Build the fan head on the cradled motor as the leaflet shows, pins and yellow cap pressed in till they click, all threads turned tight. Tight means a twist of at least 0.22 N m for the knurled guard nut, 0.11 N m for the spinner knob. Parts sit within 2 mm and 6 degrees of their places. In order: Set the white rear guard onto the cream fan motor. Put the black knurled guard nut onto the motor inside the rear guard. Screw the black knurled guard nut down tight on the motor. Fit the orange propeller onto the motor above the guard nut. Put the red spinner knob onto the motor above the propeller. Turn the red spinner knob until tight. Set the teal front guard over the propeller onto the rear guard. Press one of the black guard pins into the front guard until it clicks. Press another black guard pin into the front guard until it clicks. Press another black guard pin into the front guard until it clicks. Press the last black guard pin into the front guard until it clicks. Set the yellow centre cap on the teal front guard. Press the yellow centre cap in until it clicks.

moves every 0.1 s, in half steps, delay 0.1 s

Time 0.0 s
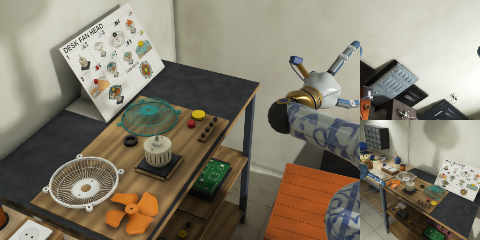C538 R592644475570506571568463436142t500418647i571541647m429541647e592621364

hold
R501498502
R502492504499498498500
R502482508497496495500
R504468513494494492500
R508458521492492488500e529464517
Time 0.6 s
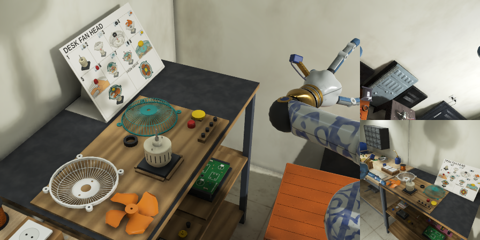C538 R592642476569506572568461438142t500418647i571541647m429541647e593620365

R512448528490490485500e538456522
R516440537489488479500e543452528
R520434546487486473500e546448535
R526434556485486470500e552442546
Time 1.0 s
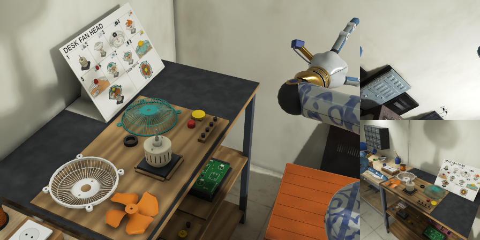C538 R594632482565504576567449446142t500418647i571541647m429541647e600610370

R529438568482486464500e555440557
R531450581477484458500e558440572
R534478590471484454500e560442584
R527524596463478462500e561446597
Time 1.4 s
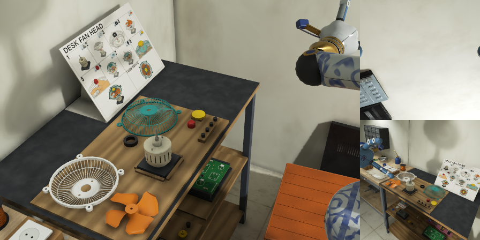C538 R601619496558502582556427462142t500418647i571541647m429541647e612598382

R489574586467466492500e557456592
R431600554482454536500e545472569
R388594518494454572500e533488539
R372578485493460590500e526496516
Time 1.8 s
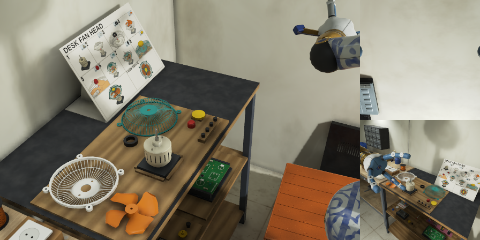C538 R597631513537517591558419491142t500418647i571541647m429541647e623588400

R369568465485464597500e526498507
R370566449475468597500e525498505
R371566430464472598500e524498508
R376566412452478593500e522498509
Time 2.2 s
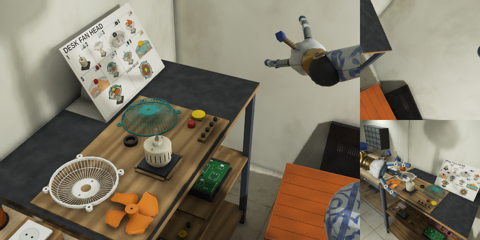C538 R569647508495535593595474515142t500418647i571541647m429541647e628587404

R383564395441482587500e521500510
R394562381431484581500e521500510
R406556370424486571500e520498513
R418544362419486558500e516498514
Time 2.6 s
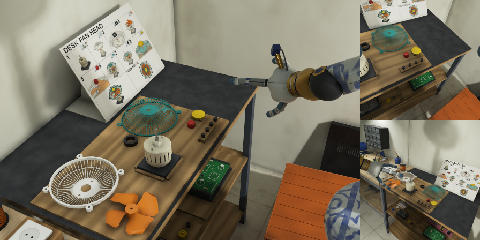C538 R543661487455551573587543523142t500418647i571541647m429541647e632587407

R426528365427478541500e514498515
R441510386448468521500e510498515
R465500421473460504500
R485496452492460493500e505500506
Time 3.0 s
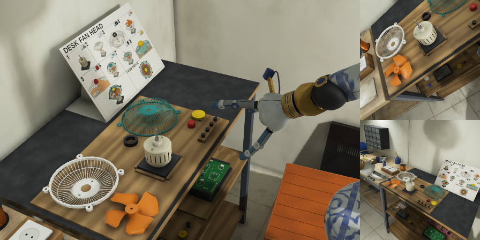C538 R527668459430561537567574505142t500418647i571541647m429541647e634586410

R499502467499464485500e504500507
R512508479503470479500e504500507
R519510488505474478500e502498508
R525514496506480477500e501498506
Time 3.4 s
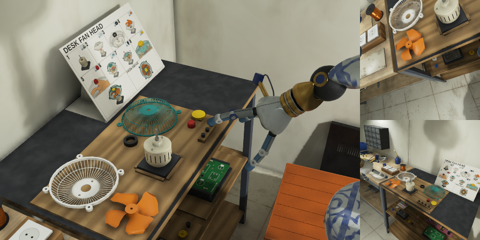C538 R526669451429568518570568521142t500418647i571541647m429541647e635586411

R527514505506484477500e501500506
R529514510509488478500e500500504
R529512514509492478500e500500504
R529510517508494480500e499498503
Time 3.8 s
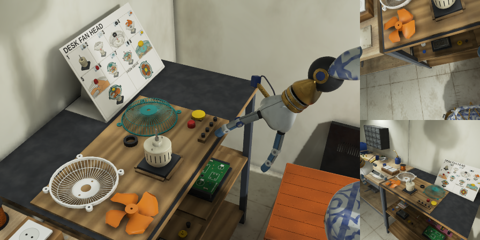C538 R532672451440579513578554533142t500418647i571541647m429541647e636586412

R524508517507496483500e499500503
R520506517507498487500e499500503
R516504514506500490500e499500503
R512502510503500492500
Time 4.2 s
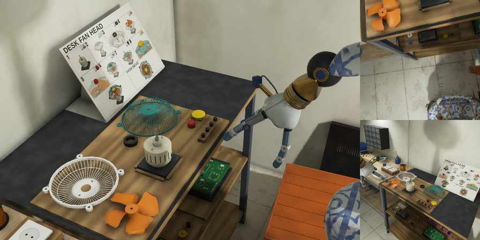C538 R538674455449585516582542538142t500418647i571541647m429541647e636586413

R507500505502500495500
hold
hold
hold
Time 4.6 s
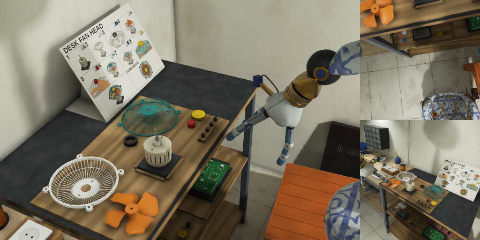C538 R540674456452586518584538539142t500418647i571541647m429541647e636586413

B501500500
B503501500
B505501500
B507502500
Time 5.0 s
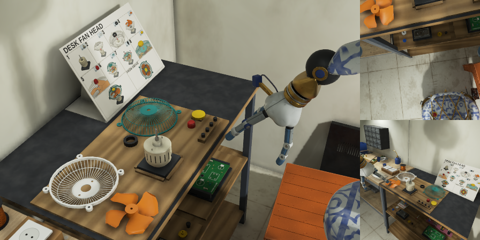C538 R539674456452586518584538539142t500418647i571541647m429541647e635586413

R500500500 B509502500
B509502500
B508502500
B506502500
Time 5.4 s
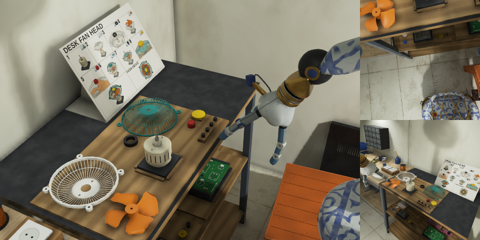C538 R535674457453586518584538539142t500418647i571541647m429541647e632586414

B504501500
hold
hold
hold
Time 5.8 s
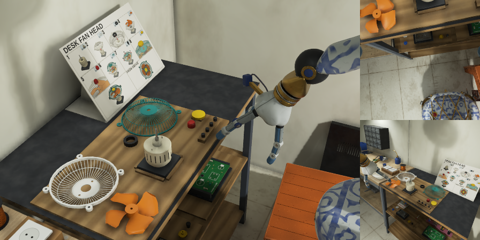C538 R534674458453586518584538539142t500418647i571541647m429541647e630586415

hold
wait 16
B500505500
B500516500
B501527500
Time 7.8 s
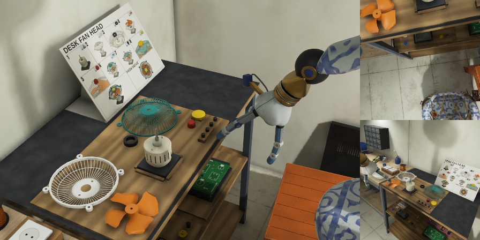C538 R534674457452586517584538539142t500418647i571541647m429541647e630586414

B501533500
B501533500
B500527500
B500516500
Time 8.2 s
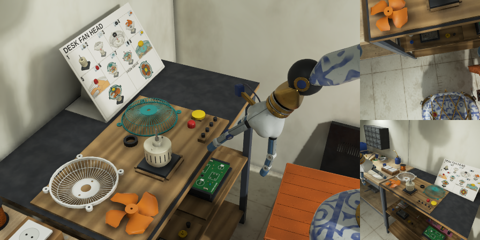C538 R527674446453586518584538539142t500418647i571541647m429541647e623586403

B503509500
B512512500
B523520500
B529527500
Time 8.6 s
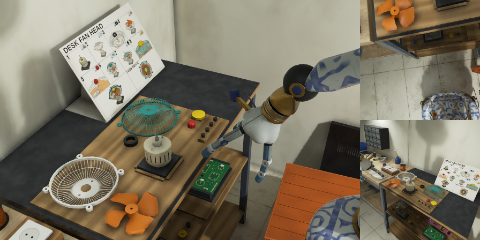C538 R524674442452586517584539539142t500418647i571541647m429541647e619586399

B529527501
B523521501
B513511500
B508503500
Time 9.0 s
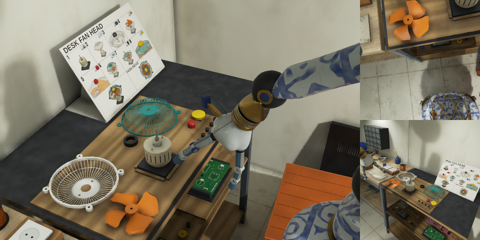C538 R507674437453586518584538539142t500418647i571541647m429541647e604586395

B510497500
B518495500
B527493500
B534491500
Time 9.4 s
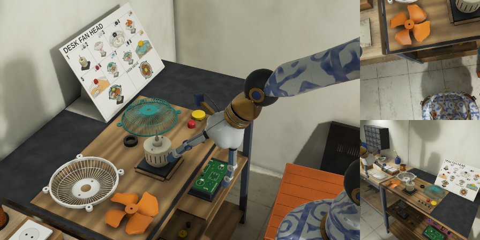C538 R504674440452586518584538539142t500418647i571541647m429541647e599586398

B539489500
B542488500
B545487500
B546487500
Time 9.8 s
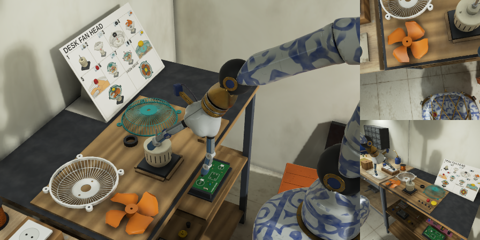C538 R491674452452586518584538539142t500418647i571541647m429541647e587586409

B546488500
B543489500
B538490500
B533491500
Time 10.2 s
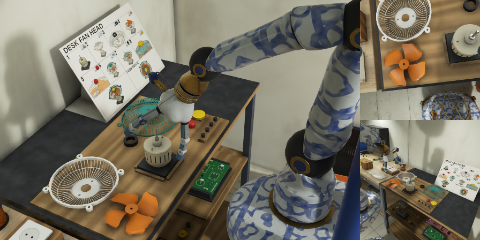C538 R477674466453586517584538539142t500418647i571541647m429541647e573586423

B527492500
B518495500
B510497500
hold
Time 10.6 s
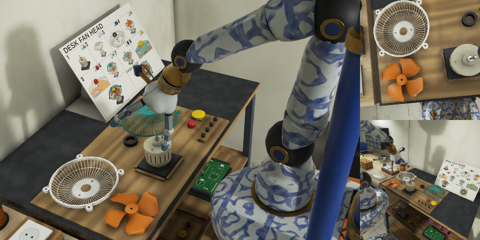C538 R468674474453586517584538539142t500418647i571541647m429541647e564586431

hold
hold
hold
R496504502t500503500i497498500m503498500
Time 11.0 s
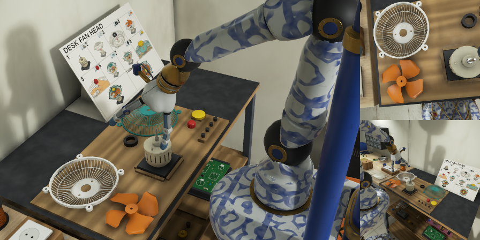C538 R468674474452586517584538539142t500418647i571541647m429541647e564586432

R495508503t500509500i492496500m508496500
R493512504t500512500i490494500m510494500
R493516504t500510500i491495500m509495500
R490518503499502503500t500508500i491495500m509495500
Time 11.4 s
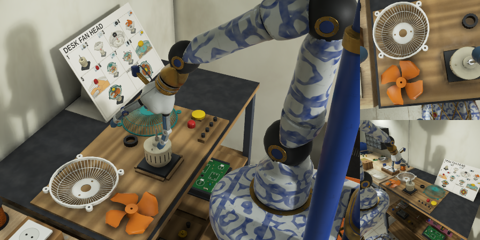C538 R467676475453586517584538539131t500427647i563537647m437537647e562586433

R488520504t500506500i491495500m509495500
R487524506t500505500i491494500m509494500
R486526507501502502500t500506500i491494500m509494500
R483528506t500507500i490494500m509494500
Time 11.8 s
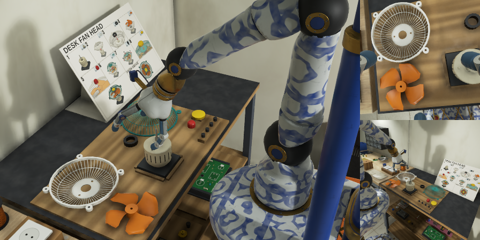C538 R465680476452586518584539538108t500436647i553530647m448530647e558585436

R483530506499502503500t500508500i490495500m510495500
R481532507t500508500i490495500m510495500
R481532507499502503500t500508500i490494500m510494500
R481532507t500508500i490494500m510494500
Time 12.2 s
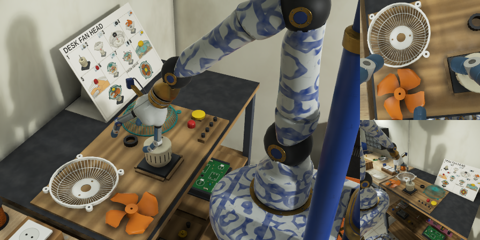C538 R461687477451585518584540537084t500445647i541524647m459524647e551585441

R481532507499502503500t500508500i489494500m511494500
R481532507t500511500i489494500m511494500
R481532507499502503500t500512500i489494500m511494500
R481534507498502501500t500513500i495497500m505497500
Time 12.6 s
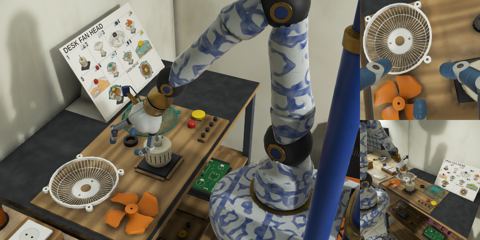C538 R457694479450585518584542535058t500456647i529517647m471517647e544586448

R483534506496502497500t500513499i496497499m504497499
R482532509492500493500t500504499i495497498m505497498
R480530510487500487500t500512496i482489492m518489492
R480530510481500480500t500504500i499500500m501500500
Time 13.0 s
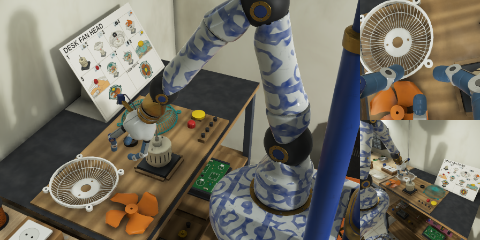C538 R453701481452586516585541533038t500470646i522513646m478513646e535588454

R479528508479498477500i504502502
R481528507479498477500t500499502
R486526507480498478500
R487522506482498482500
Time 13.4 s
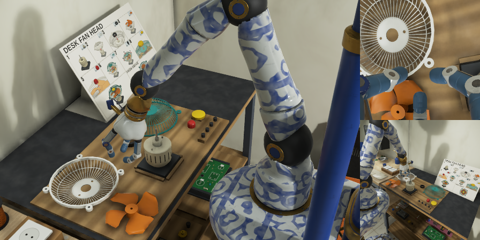C538 R449708482467594503591531529032t500474646i520511646m480512646e527593466

R487522506487498487500i501501500
R491530504
R496534500
R499522498500500500500
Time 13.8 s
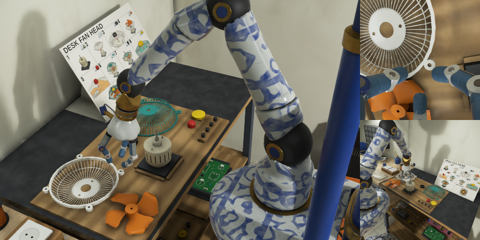C538 R447713483477597493593524527034t500475647i522512647m479512646e520599473

hold
hold
hold
R499512507504500494500
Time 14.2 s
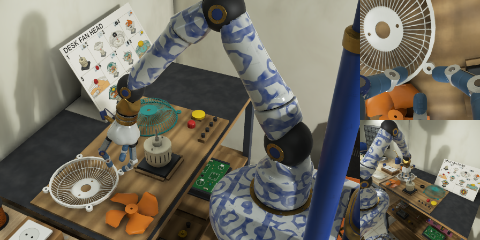C538 R447716483477597493593524527034t500475647i522513647m479512646e518600474

R498526514505500487500
R496538509504500485500
R496540504503500487500
R496536500504500494500
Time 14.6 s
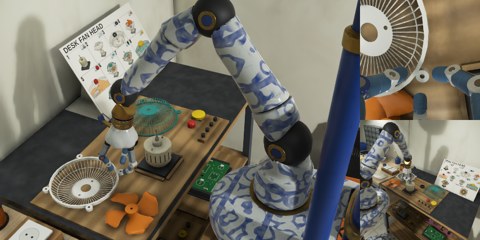C538 R446722485485599495595516527034t500475647i522513647m479512646e513603475

R497526499
R499512498
hold
hold
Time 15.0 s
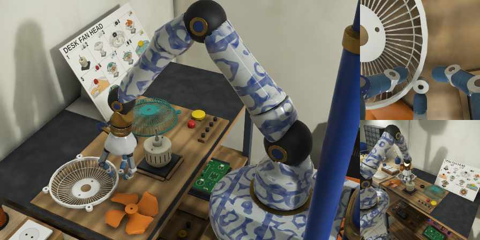C538 R446727485487599496595514528034t500475647i522513647m479512646e508607475

hold
Rt500505500i496498500m503498500
hold
Rt500505500i496498500m504498500
Rt500505500i496497500m504498500
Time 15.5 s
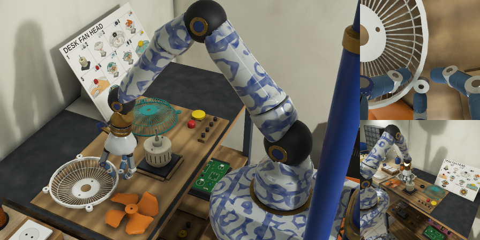C538 R446727485487599496595514528027t500479647i519511647m481511646e508606475

Rt500505500i496497500m504498500
Rt500505500i496497500m504498500
Rt500505500i495498500m504498500
Rt500501500i499500500m500499500
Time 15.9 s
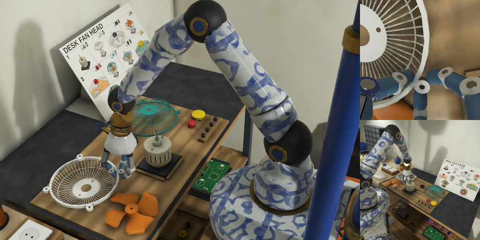C538 R446727485487599496595514528018t500484647i515508647m485509647e508606475

Rt500510495i487493493m512493493
Rt500519489i476486483m524486484
Rt500526484i469482475m531482476
hold
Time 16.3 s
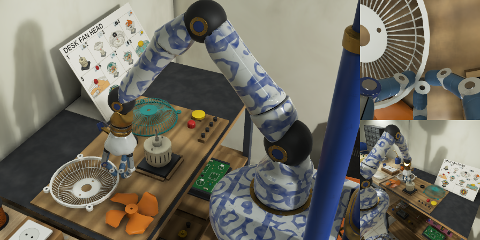C538 R446727485487599496595514528014t500486646i513507646m486508646e508606475

Ri470483477
Rt500524485
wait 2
R500482500
R503464501e521484498
R508442503e535474494
R516426505e547464486
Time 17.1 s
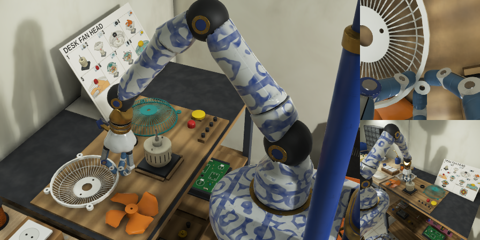C538 R446723485487599496595514528013t500486646i513507646m487507645e510605474

R530418507
R544420512
R552422514
R555426515
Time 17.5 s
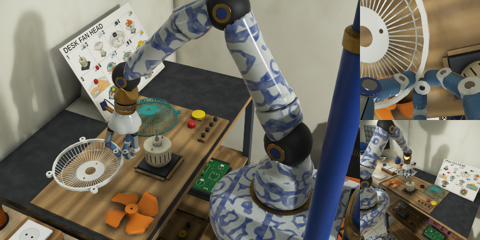C538 R452707486486599497595514528013t500486646i513507646m487508645e522596470

R555428515i470484477m529484477
R553432516
R545442514
R536456509
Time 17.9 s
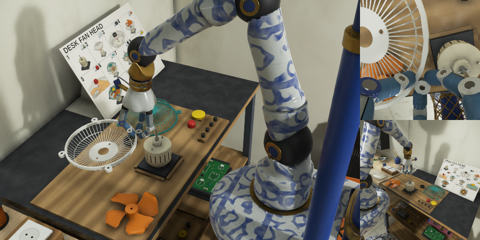C538 R464692489486599497595514527013t500486646i514507646m487508645e535589461

R521476505
hold
hold
Rt500524484i469485477m529484478
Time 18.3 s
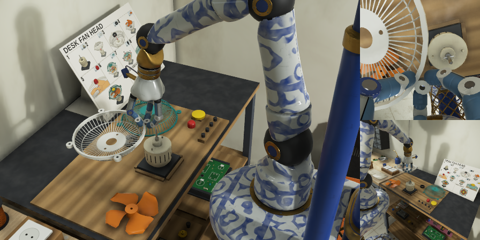C538 R468686490487599496595514527013t500486646i514507646m487508645e540587457

R504498503
R519498511498500501500
R535500521499500503500
R553500530500502504500
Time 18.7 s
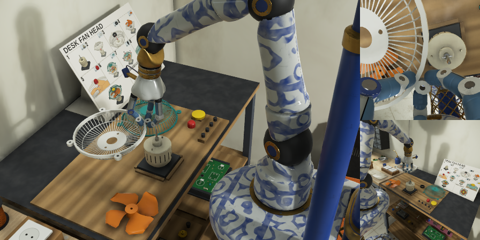C538 R470686491487599496595514527013t500486646i514507646m487508645e540587457

R565500537499502507500
R573500540499502507500
R571502540500502504500
R571504540500504504500
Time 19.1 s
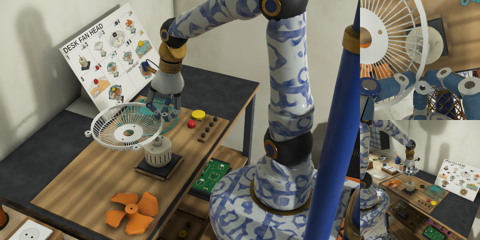C538 R483686498482598495595518526013t500486646i514507646m487508645e546586453

R568512538
R558528531499502503500
R541544524
R524546513
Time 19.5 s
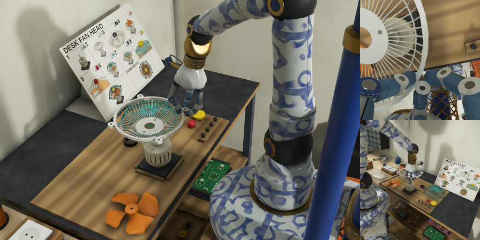C538 R497689506479598495595521524013t500487646i514507646m487508645e549586452

R508536503
R502520499
hold
R500500500
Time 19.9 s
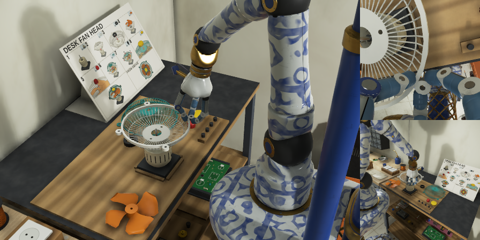C538 R500697507479598495595521524013t500487646i514507646m487508645e547586456

hold
hold
hold
R500500500
R499502498501498497500
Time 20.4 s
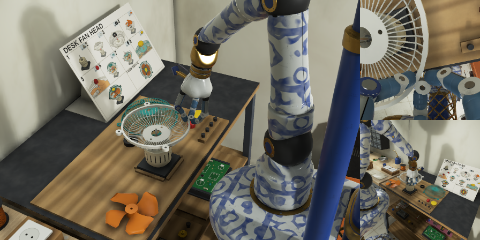C538 R500697507479598495595521524013t500487646i514507646m487508645e547586457

R499504498503498496500
R498508501
R500510500
R500510500
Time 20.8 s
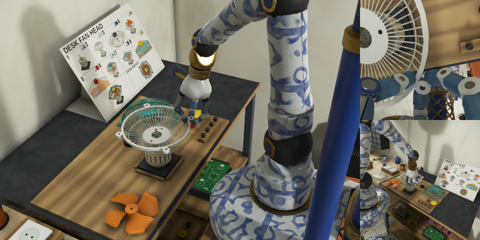C538 R500698507481598496595519525013t500487646i514507646m487508645e547586457

R500510500i469486477m529484479
R500510500
R500510500
R500510500
